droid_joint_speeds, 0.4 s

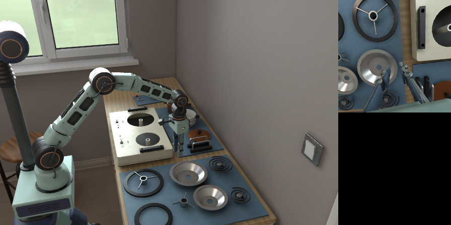R joints -15 39 -10 79 7 63 -5, 599 88 122, -1 0 -100, -17 99 0, 30. Torso joints 353. Base. Camera 253 -1064 1009, 22 84 -49, 97 -25 0

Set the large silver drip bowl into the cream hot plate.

[0.06, 0.22, 0.04, -0.06, 0.02, -0.15, -0.08, 0.78, 0.000, 0.000, 0.000, 0.000]
